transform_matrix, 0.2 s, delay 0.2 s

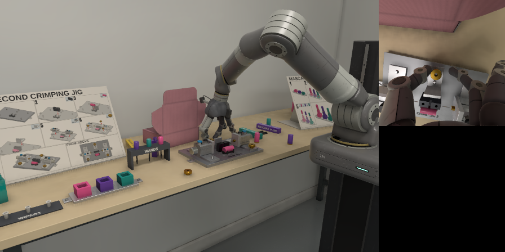R 257 -490 896, 4 -24 -97, -99 -16 -1, 40, tips 0 -37 177, 30 122 159, 0 27 178, -30 120 161. Base. Camera 1046 458 1283, -56 -79 -27, -82 58 0
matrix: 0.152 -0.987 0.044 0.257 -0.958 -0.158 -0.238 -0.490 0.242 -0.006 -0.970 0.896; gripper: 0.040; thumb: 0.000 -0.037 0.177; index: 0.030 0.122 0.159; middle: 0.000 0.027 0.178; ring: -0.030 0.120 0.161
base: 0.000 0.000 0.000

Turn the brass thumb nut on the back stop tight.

matrix: 0.146 -0.989 0.036 0.285 -0.959 -0.150 -0.239 -0.456 0.241 0.000 -0.970 0.895; gripper: 0.034; thumb: 0.000 -0.030 0.176; index: 0.030 0.125 0.156; ring: -0.030 0.122 0.159
base: 0.000 0.000 -0.003
